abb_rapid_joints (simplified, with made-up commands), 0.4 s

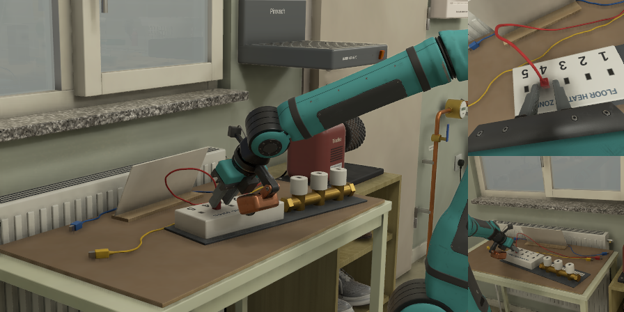R joints -19 -23 138 -39 38 -118, 507 61 82, 61 -20 -77, -31 -95 0, 27. Base. Camera -311 1401 512, 49 -84 -21, -86 -51 1
MoveAbsJ [-18.7,-23.0,138.0,-38.9,37.8,-117.9], v10, fine, tool0;
g_MoveTo 27.2;
Set_base [0.0,0.0,0.0];

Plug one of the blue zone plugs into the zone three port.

MoveAbsJ [-23.4,-22.6,130.4,-30.3,50.7,-120.7], v150, fine, tool0;
Set_base [0.1,0.2,0.0];
